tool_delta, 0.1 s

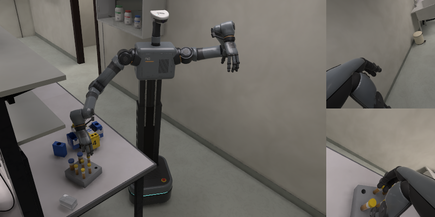R -387 1077 1207, 1 100 0, 49 0 -87, 47, tips 17 15 123, 26 78 125, 6 79 125, -13 41 67. L 410 580 1447, 0 100 0, -22 0 98, 96, tips 17 13 122, 29 -106 123, 6 -107 125, -18 -107 121. Base. Camera 1238, 3 53 85, 100 -6 0

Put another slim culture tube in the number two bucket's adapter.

R499499507500500500492t500506500i499494500m500494500r500500500 L500499500 B500500500
